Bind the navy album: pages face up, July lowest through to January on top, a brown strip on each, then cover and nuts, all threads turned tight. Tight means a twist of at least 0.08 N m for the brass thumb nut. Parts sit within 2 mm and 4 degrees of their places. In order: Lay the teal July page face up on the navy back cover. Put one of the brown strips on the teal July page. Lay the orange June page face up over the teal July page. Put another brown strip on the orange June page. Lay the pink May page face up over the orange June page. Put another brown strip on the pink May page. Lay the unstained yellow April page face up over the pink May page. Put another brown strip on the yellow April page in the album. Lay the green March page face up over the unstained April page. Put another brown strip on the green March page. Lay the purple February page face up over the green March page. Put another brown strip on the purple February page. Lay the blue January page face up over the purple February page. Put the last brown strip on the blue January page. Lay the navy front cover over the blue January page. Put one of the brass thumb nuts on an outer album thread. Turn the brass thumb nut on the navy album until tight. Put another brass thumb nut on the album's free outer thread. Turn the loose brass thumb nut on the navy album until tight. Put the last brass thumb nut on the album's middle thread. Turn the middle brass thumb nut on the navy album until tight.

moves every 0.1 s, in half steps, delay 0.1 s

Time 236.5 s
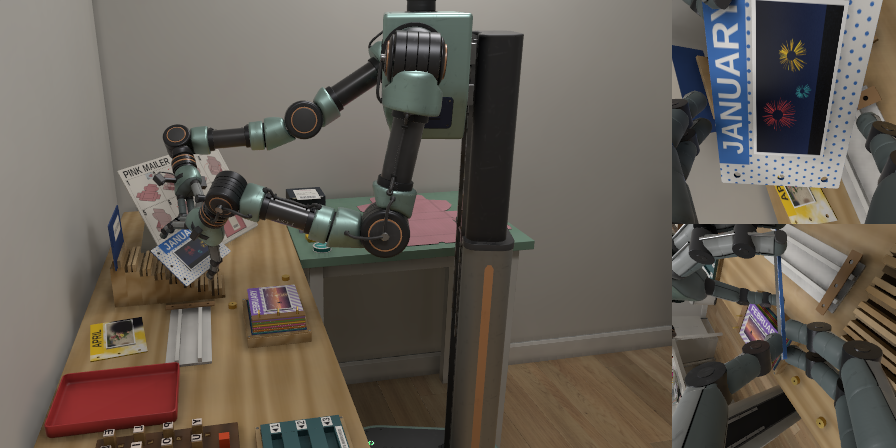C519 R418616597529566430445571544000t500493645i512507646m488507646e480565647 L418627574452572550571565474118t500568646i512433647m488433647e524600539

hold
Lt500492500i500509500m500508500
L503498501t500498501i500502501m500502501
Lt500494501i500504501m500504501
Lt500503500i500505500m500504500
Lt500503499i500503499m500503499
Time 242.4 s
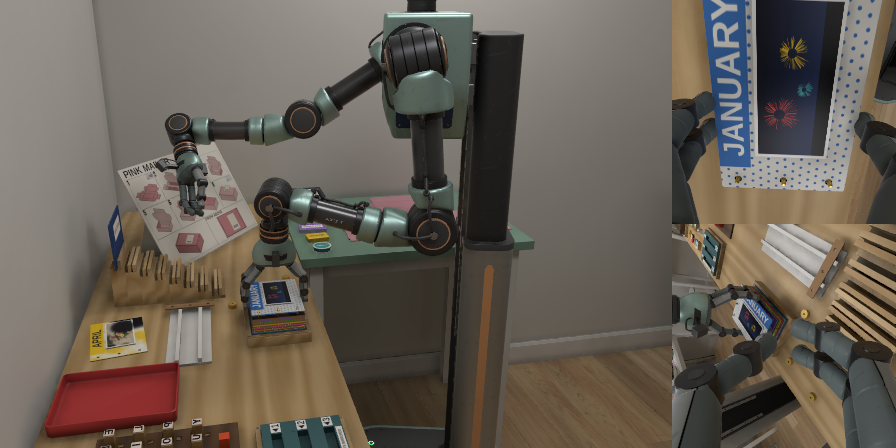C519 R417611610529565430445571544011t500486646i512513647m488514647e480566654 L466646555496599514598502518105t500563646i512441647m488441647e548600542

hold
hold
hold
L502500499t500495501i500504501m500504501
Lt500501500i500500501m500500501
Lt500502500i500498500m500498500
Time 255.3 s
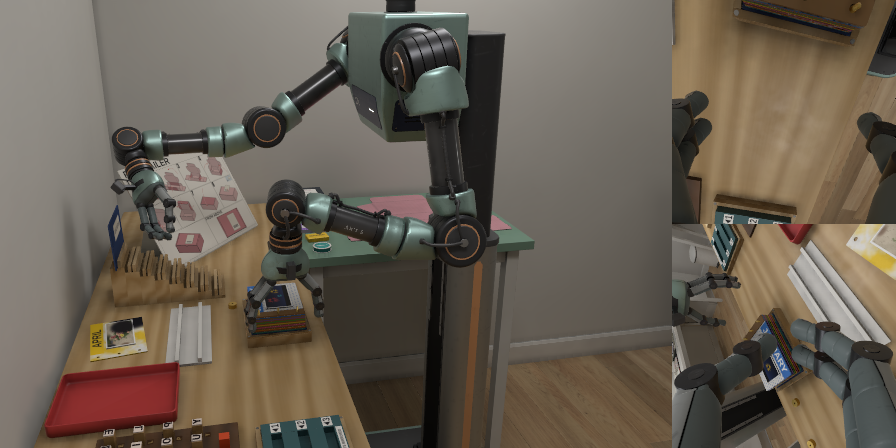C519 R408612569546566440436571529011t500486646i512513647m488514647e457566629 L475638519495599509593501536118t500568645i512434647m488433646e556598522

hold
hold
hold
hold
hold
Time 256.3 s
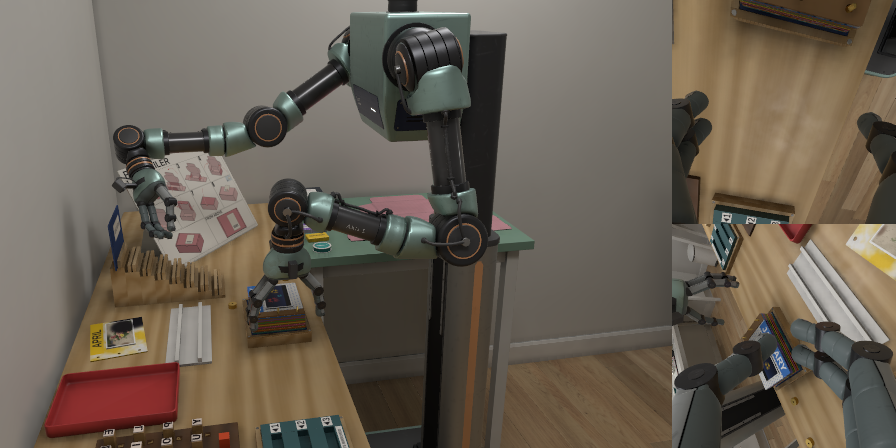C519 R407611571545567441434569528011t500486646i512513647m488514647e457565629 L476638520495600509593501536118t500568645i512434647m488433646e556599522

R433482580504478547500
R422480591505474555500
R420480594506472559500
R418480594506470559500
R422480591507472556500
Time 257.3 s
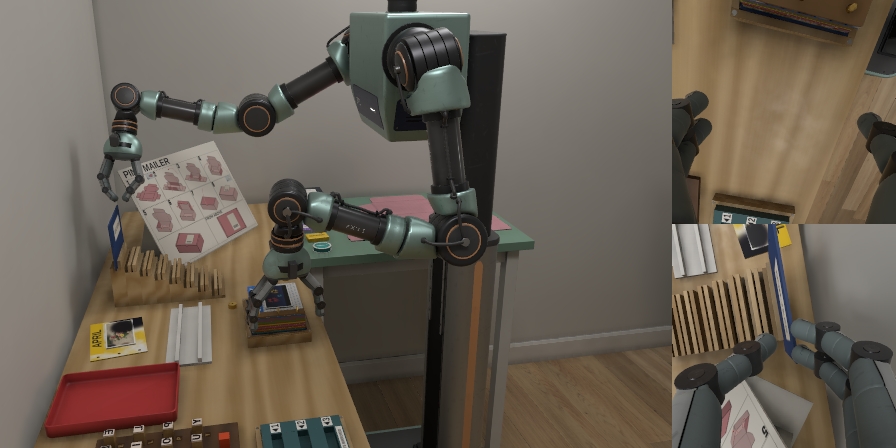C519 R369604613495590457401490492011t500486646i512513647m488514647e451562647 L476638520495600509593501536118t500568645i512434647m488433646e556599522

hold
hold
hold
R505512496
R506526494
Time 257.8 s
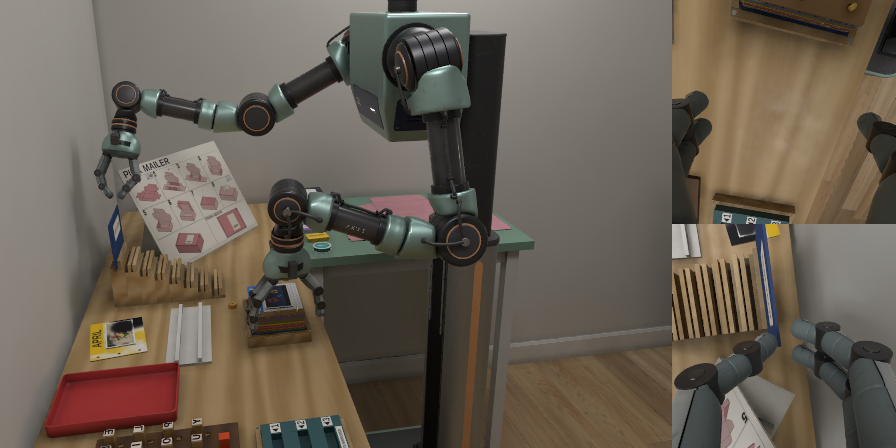C519 R366603615491590458402485489011t500486646i512513647m488514647e451562649 L476638520495600509593501536118t500568645i512434647m488433646e556599522

R508532491
R506528492
R506524494
R505520496
R505512496
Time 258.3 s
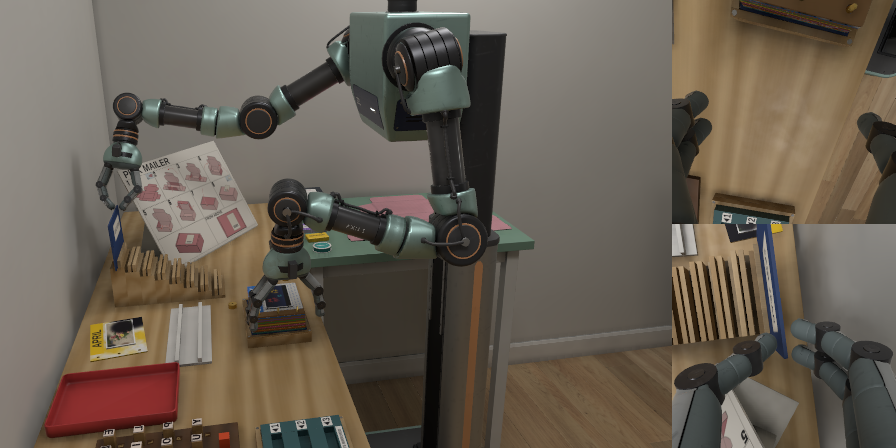C519 R367611614491590458402485489011t500486646i512513647m488514647e452564647 L476638520495600509593501536118t500568645i512434647m488433646e556599522

hold
hold
R503496501
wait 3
R501496502
hold
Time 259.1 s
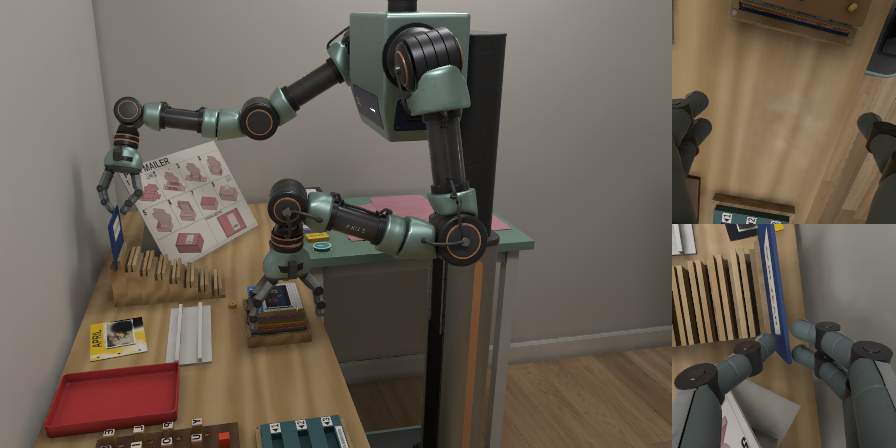C519 R367612613491590458402485489011t500486646i512513647m488514647e452564647 L476638520495600509593501536118t500568645i512434647m488433646e556599522

hold
hold
Rt500505500i500495500m500494500
hold
Rt500506500i500495500m500494500
Rt500506500i500494500m500494500
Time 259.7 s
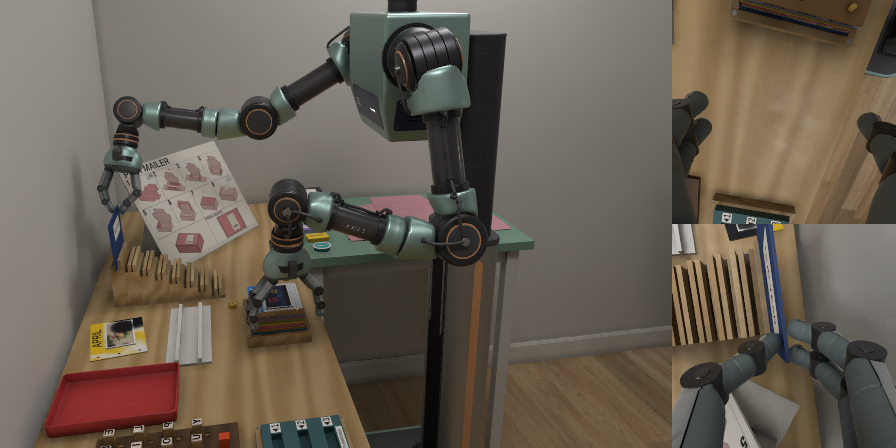C519 R367612613491590458402485489003t500490646i512510647m488509647e452564647 L476638520495600509593501536118t500568645i512434647m488433646e556599522

Rt500501499i500499499m500498499
Rt500508496i500494497m500493496
R503494501499500498500t500515491i500489494m500487493
R502484499501498496500t500520489i500485493m500484492
R500466500498496492500m500485493
R500446500495496489500t500518490
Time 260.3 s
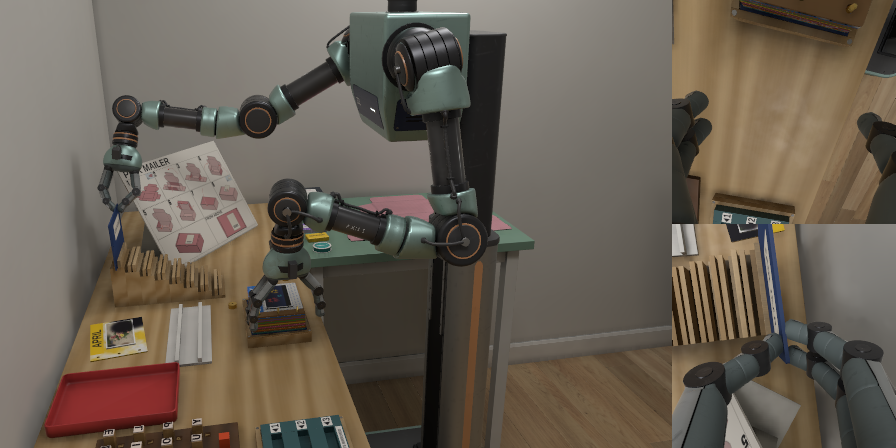C519 R367612613492590458402486489000t500492645i512507646m488507646e451562647 L476638520495600509593501536118t500568645i512434647m488433646e556599522

R499436503490496488500
R501440504485498492500
R501456504486500496500
hold
hold
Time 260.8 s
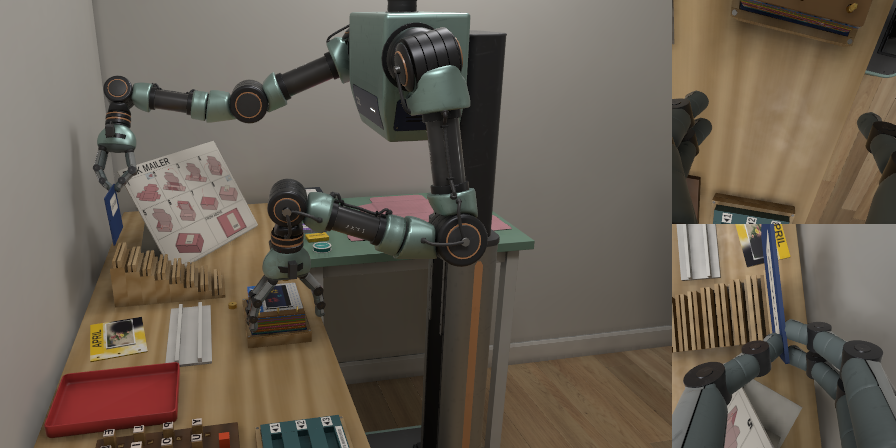C519 R367598614500587450401492487000t500492645i512507646m488507646e446553649 L476638520495600509593501536118t500568645i512434647m488433646e556599522

hold
hold
R504496501
R508498498499500498500 L499498503
R518504484501506489500 L481492506502508506500
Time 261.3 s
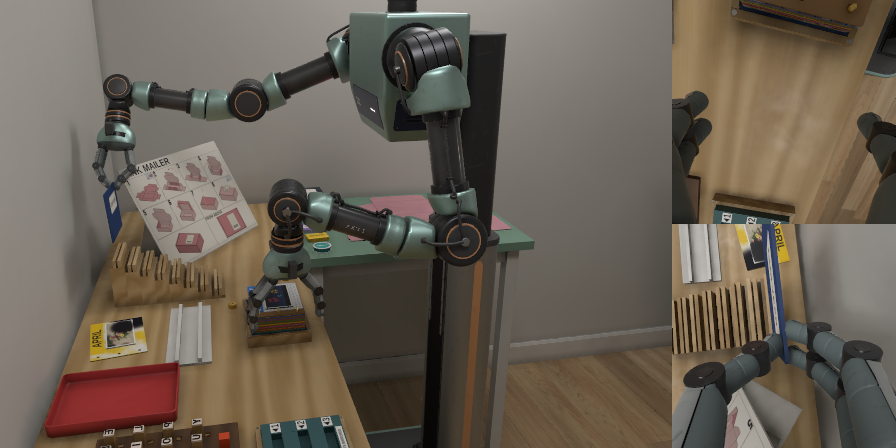C519 R366598613500586449401493487000t500492645i512507646m488507646e446553649 L476638520495600509593501536118t500568645i512434647m488433646e556599522

R531510465502514480500 L460484512503516510500
R551516442502524466500 L433476519505526515500
R563522428503532455500 L413470525507534521500
R571526417503536449500 L400466529508540525500
R574526414504538446500 L398464530508542525500
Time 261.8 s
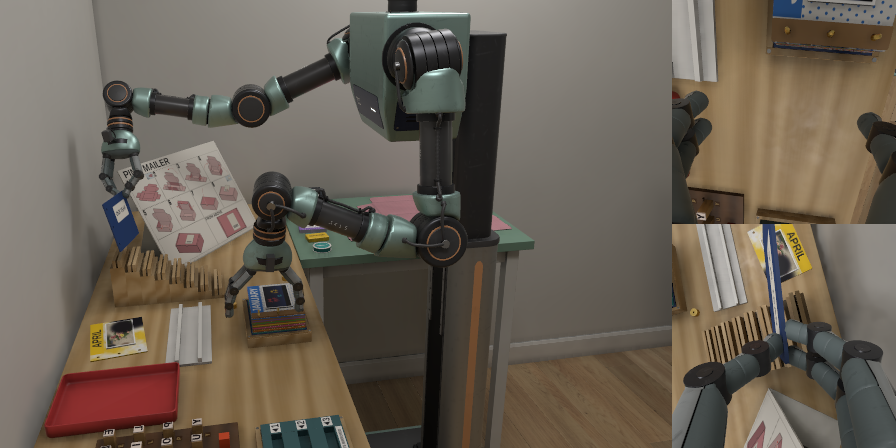C519 R374600605510586450401511500000t500492645i512507646m488507646e448556643 L465634523489599512597508522118t500568645i512434647m488433646e545600526

R576528416504538444500 L396464530508542527500
R575528418504538444500 L396464530508544527500
R574528416504540444500 L394462531506544527500
R576528416504540444500 L394462531508542527500
R572526421503536449500 L402466528508538525500
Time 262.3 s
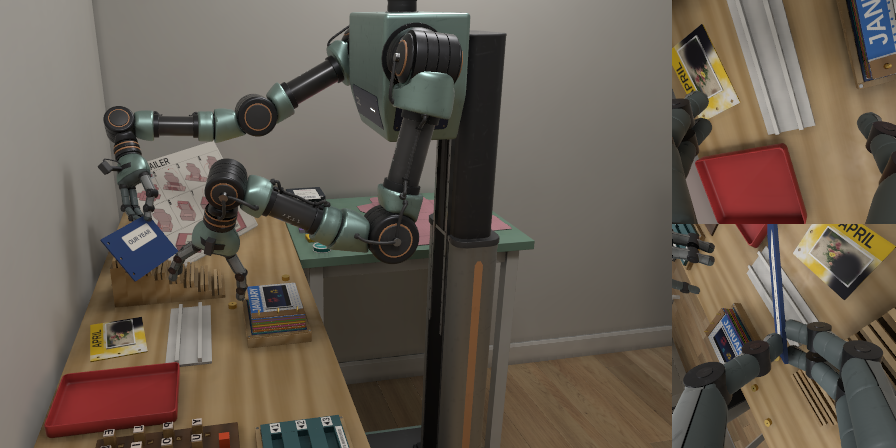C519 R395609580534576445427559535000t500492645i512507646m488507646e452560633 L434624532473592528593532482118t500568645i512434647m488433646e523598529

R568524429502532453500 L412470525507534523500
R552516446502526466500 L433476521505526517500
R537510465501518477500 L456482514504518511500
R520502483 L481488508
L497494503
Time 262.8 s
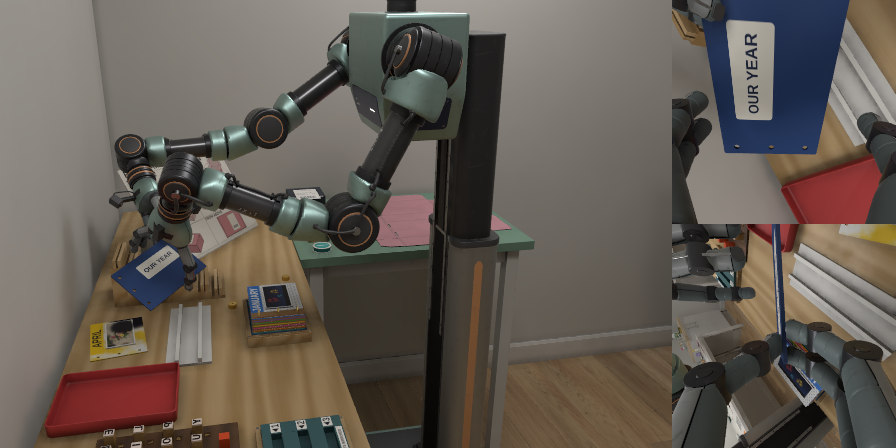C519 R410615563544563436463577552000t500492645i512507646m488506646e459567626 L413618538468585541578548461118t500568645i512434647m488433646e506592528

R504498501500500500500 L503498501499500503500
hold
L503500501500500500500
L503498501
L501500502
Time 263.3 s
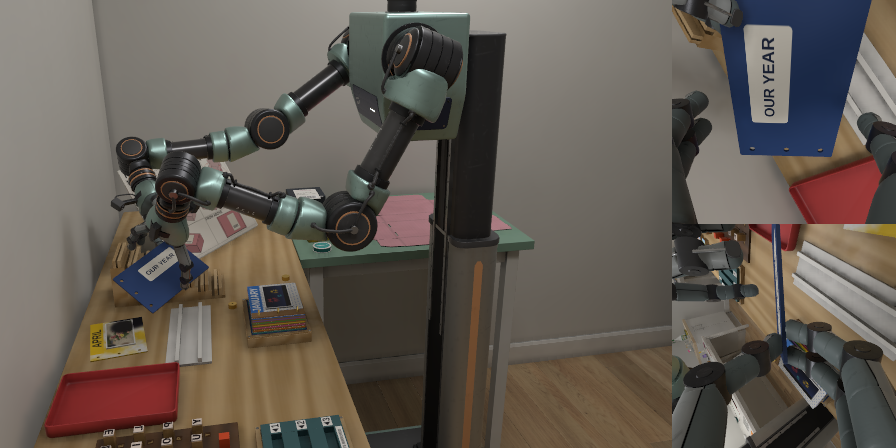C519 R410615562545563436465578552000t500492645i512507646m488506646e459567626 L412617538467585541577549460118t500568645i512434647m488433646e506592528

L497518505504500499500
L492536509508500498500
L491540511508500498500
L492532513
L495516510
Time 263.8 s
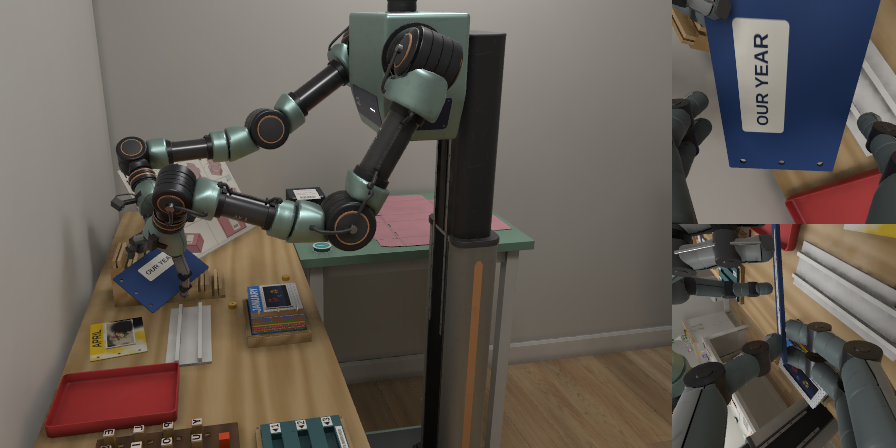C519 R410615562544563436465578552000t500492645i512507646m488506646e459567626 L411623539469584545578549462118t500568645i512434647m488433646e505592528

hold
L503498501
hold
L503498501
hold
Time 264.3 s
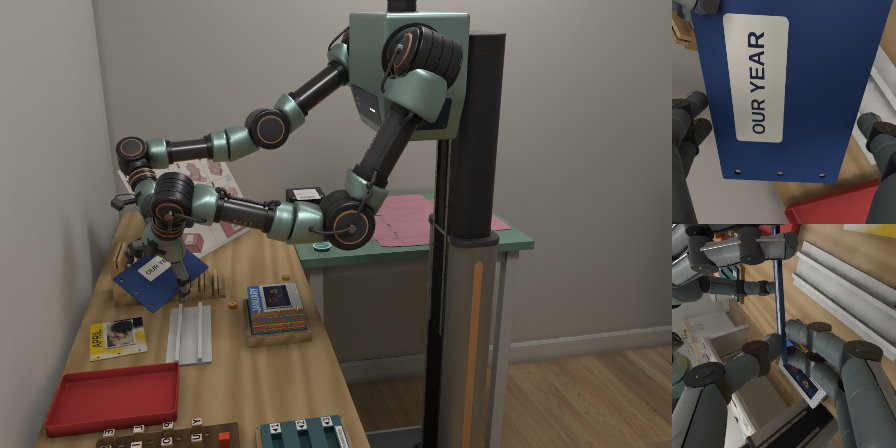C519 R410615562544563436465578552000t500492645i512507646m488506646e459567626 L410626541469584545578550462118t500568645i512434647m488433646e505592529

Lt500494500i500507499m500506500
Li500509499
Li500504500m500506500
Lt500499500m500505500
Lt500499501i500503501m500502501
Lt500495502i500507501m500504501
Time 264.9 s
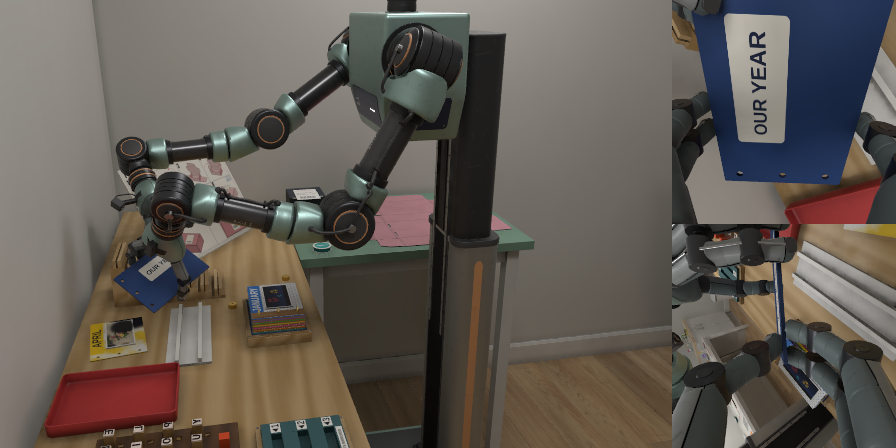C519 R410615562545563436465578552000t500492645i512507646m488506646e459567626 L410626541469584545578550462108t500564645i512438647m488440646e505592529

Lt500491502i500509501m500506501
Li500507501m500506501
Lt500490501i500509501m500508501
hold
Lt500491501
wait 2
Rt500509496i500493497m500493497
Rt500501500i500499500m500499500
Rt500499500i500502500m500501500
Rt500498500i500503500m500503500
Rt500497499i500504499m500504499
Ri500503500m500503500
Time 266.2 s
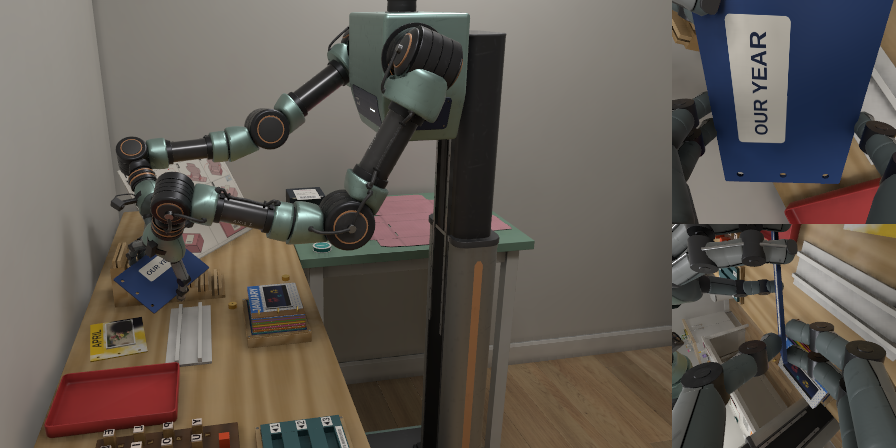C519 R410615562545563436465578552002t500490645i512509646m488509646e459567626 L410626541469584545578550462105t500563646i512441647m488441647e505592529

Rm500503500
Rt500498500
R500492508i500501500m500502500 L504500499
R493482517i500501500 L507504496
R487476525 L508506493
R487474525t500499501 L508506491
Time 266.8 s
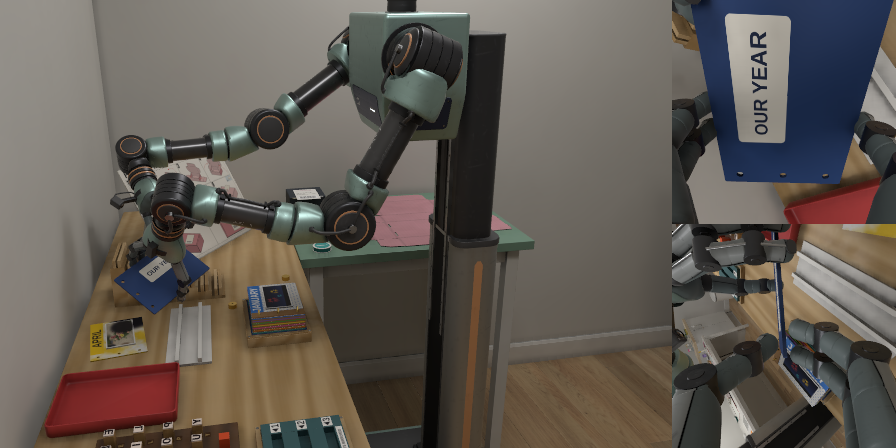C519 R409614564545563436465578552009t500487645i512512646m488513646e459566627 L410626540469584545578550462105t500563646i512441647m488441647e506592529

R493480519 L506504494
Ri500501500
hold
R503498501
hold
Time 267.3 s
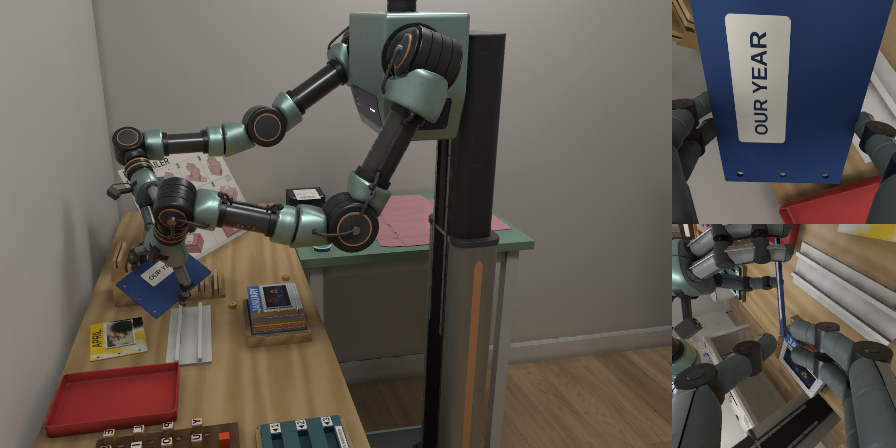C519 R407610567544563436465578552010t500486646i512513646m488513646e457565629 L411628539469584545578550462105t500563646i512441647m488441647e507592527

hold
B497500495
B487498482
B473497464
B461496447
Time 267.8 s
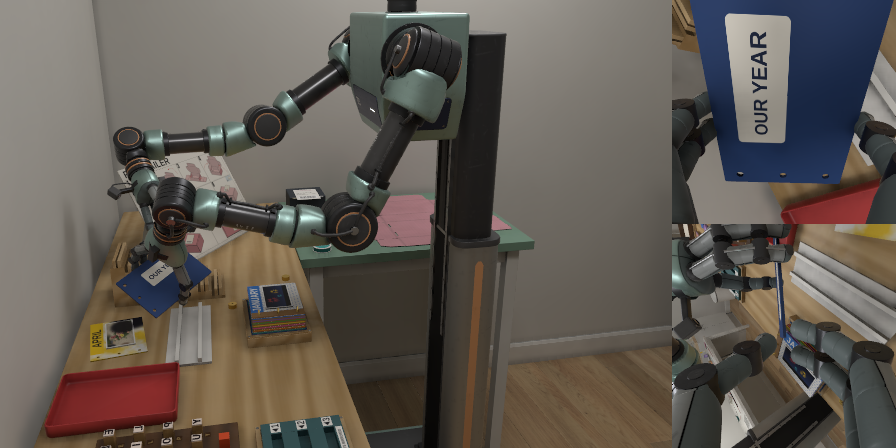C519 R407611570543563435466578553010t500486646i512513646m488513646e459565631 L411628541470583546577550461105t500563646i512441647m488441647e507592529

B455496439
B453496437
B459496445
B470497459
B484498476
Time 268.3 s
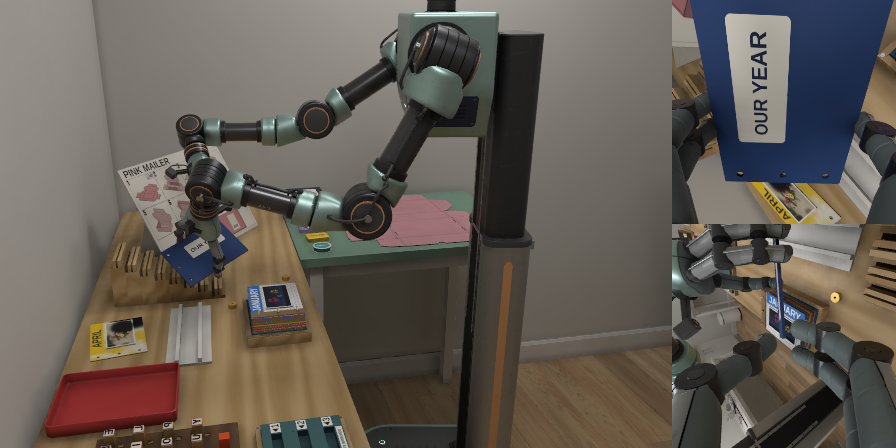C519 R428609605529563428477578558010t500486646i512513646m488513646e489566653 L426627576479584551567550445105t500563646i512441647m488441647e515593543

B498501487
B508503481
B514505463
B518506446
B520506438
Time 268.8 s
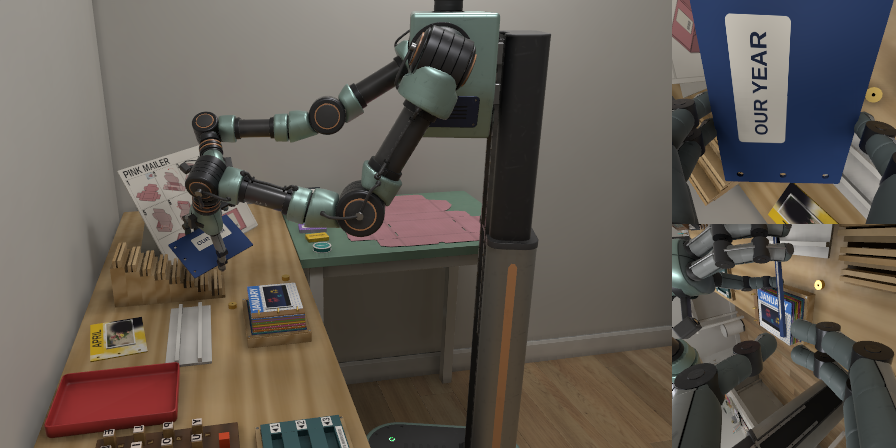C519 R429610617522563426483578561010t500486646i512513646m488513646e495564660 L424628588485583553562550440105t500563646i512441647m488441647e511592548

B519506439
B517505447
B512504461
B506502479
hold
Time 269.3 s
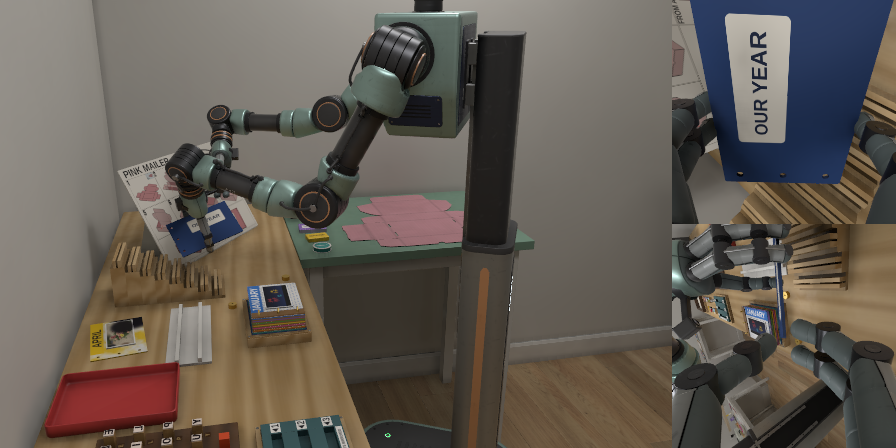C519 R425610644507563422495578562010t500486646i512513646m488513646e499565673 L414628617495584555549550428105t500563646i512441647m488441647e492592560

hold
hold
hold
hold
hold
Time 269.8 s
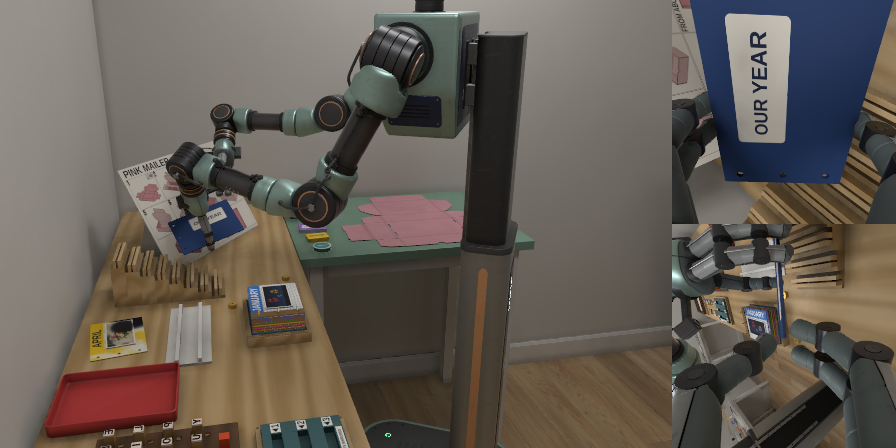C519 R426610645506563422496578563010t500486646i512513646m488513646e500565673 L415627618496583555548550428105t500563646i512441647m488441647e492592561

hold
R506496498
hold
hold
L517500482497490497500
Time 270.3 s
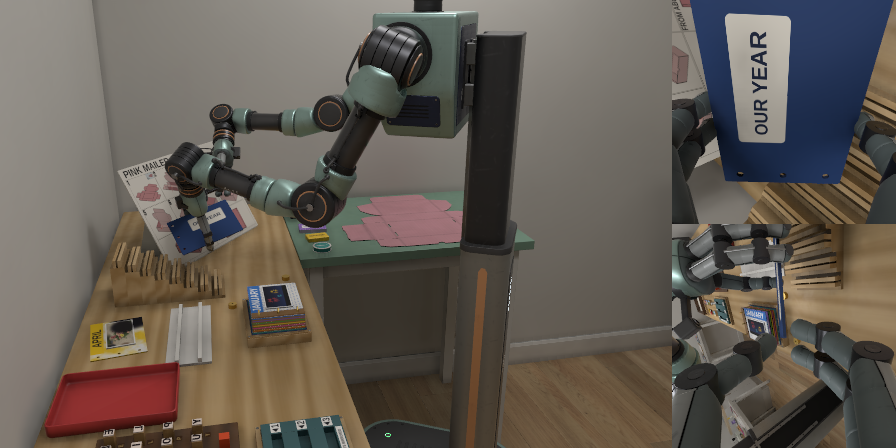C519 R425610645506563422496578563010t500486646i512513646m488513646e500565673 L415628618496584555548550428105t500563646i512441647m488441647e492592561

L534504462492480494500
L554508439486468490500
L569510424483458486500
L578512413480452483500
L579514411478450484500
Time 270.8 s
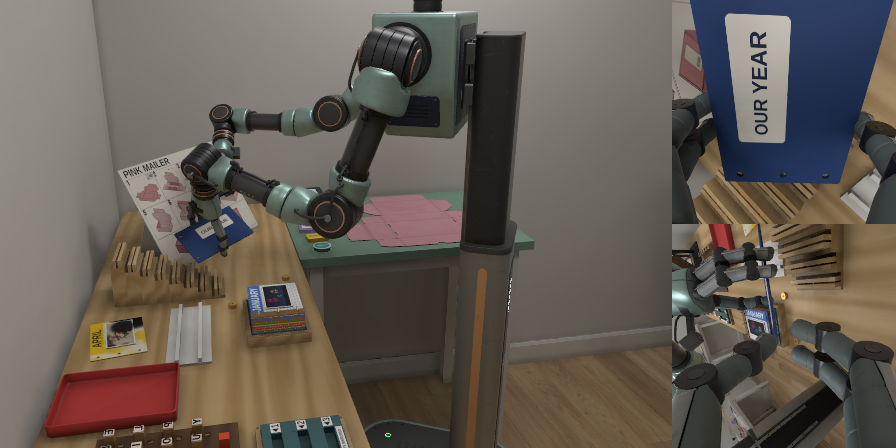C519 R425610645507563422496578563010t500486646i512513646m488513646e499565673 L422629609492587548563542434105t500563646i512441647m488441647e503597554

L578514409478448482500
L580516408478446482500
L578514409478446482500
L580514408478446482500
L579514411478448482500
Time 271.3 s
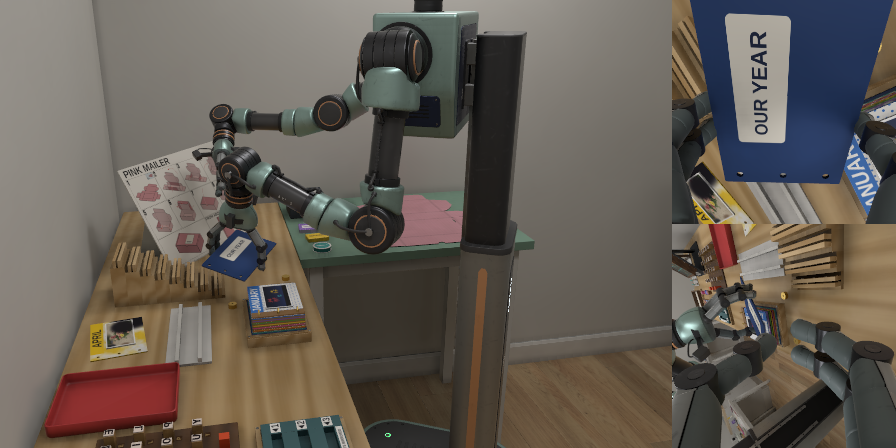C519 R425610645507563422496578563010t500486646i512513646m488513646e499565673 L445634582489597522594518470105t500563646i512441647m488441647e522600541

L580516408478448482500
L572514415480452483500
L564516424483456484500
L544524447488470489500
L525530471494486495500
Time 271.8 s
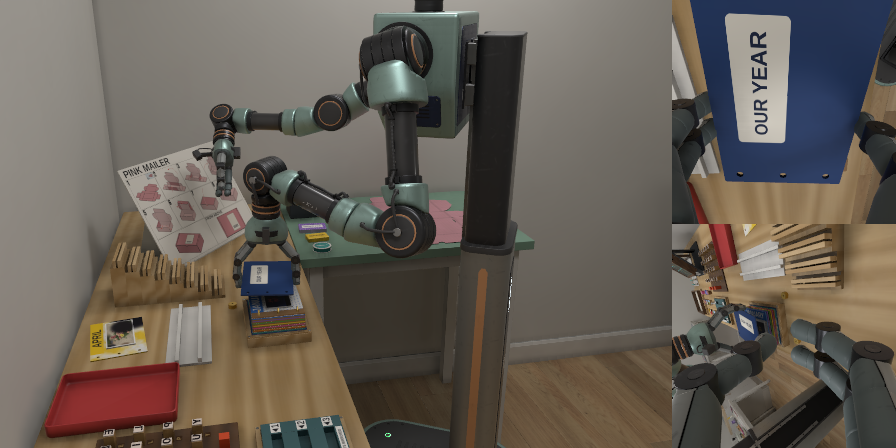C519 R426610645507563422496578563010t500486646i512513646m488513646e499565673 L462637562497600503600503507105t500563646i512441647m488441647e533595522

L510520493497496499500
hold
L501498502
hold
L502498499500500500500
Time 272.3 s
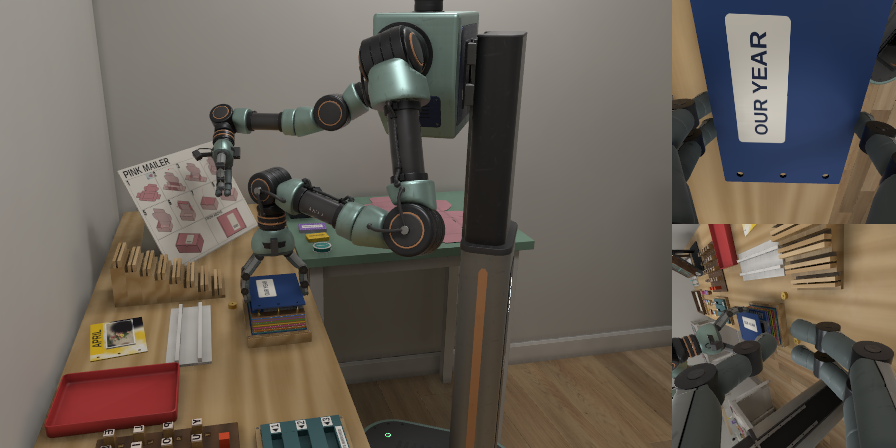C519 R425610645507563422496578563010t500486646i512513646m488513646e499565674 L467642556500600499598500518105t500563646i512441647m488441647e536594519

L502502499
L500506500502500499500
L500506500
L501506502
L503506501
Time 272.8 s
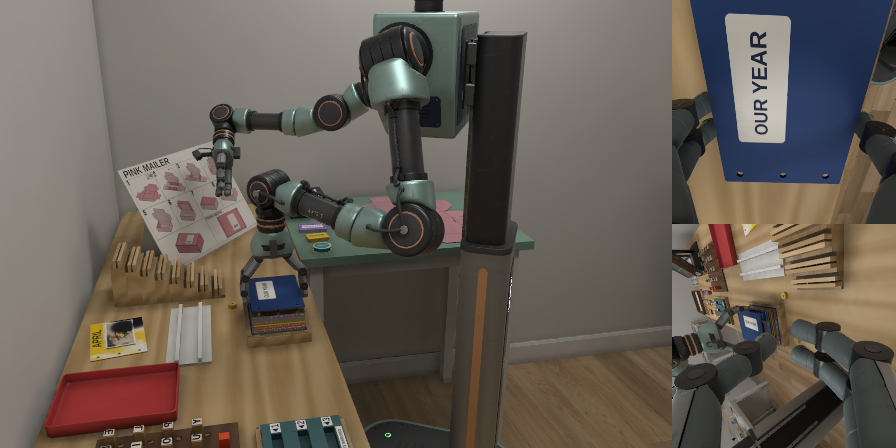C519 R425610645506563422496578563010t500486646i512513646m488513646e499565673 L466643556501600499598499518105t500563646i512441647m488441647e536594519

L503506501
hold
L502500499
hold
hold
L503502501
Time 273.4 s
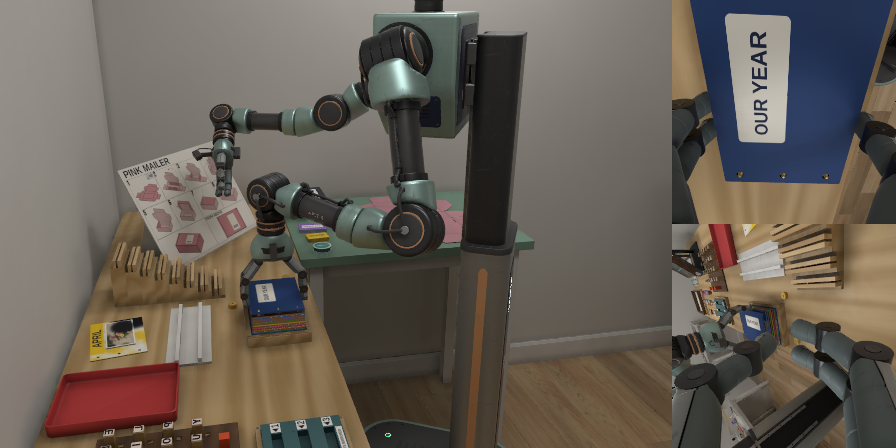C519 R425610645506563422496578563010t500486646i512513646m488513646e499565673 L466645556501600499598499518105t500563646i512441647m488441647e536594519

L503506501498498501500
L503506501
hold
hold
Lt500493501i500507501m500505501
